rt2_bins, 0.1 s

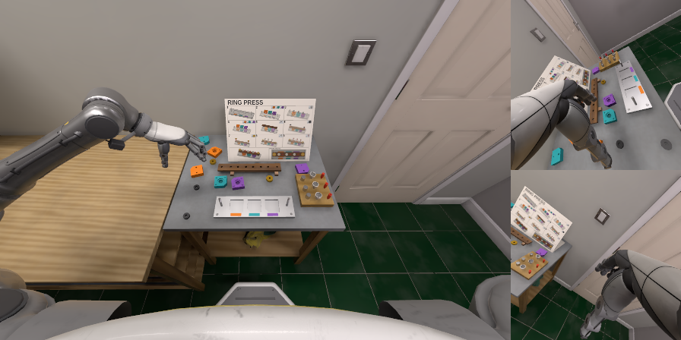R 357 -525 432, 1 0 -100, 100 2 1, 104, tips 9 -10 133, 25 112 135, 7 113 135, -11 113 131. L 516 235 193, 0 0 -100, -34 94 1, 104, tips 9 10 133, 25 -112 135, 6 -113 135, -11 -113 131. Base. Head 0 50. Camera 130 0 607, 64 0 -76, 0 -100 0

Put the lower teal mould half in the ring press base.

0 137 136 129 130 121 137 0 128 128 128 128 128 128 128 128 128 128 128 128 128 128 128 128 128 128 0 128 128 128 128 128 128 128 128 128 128 128 128 128 128 128 128 128
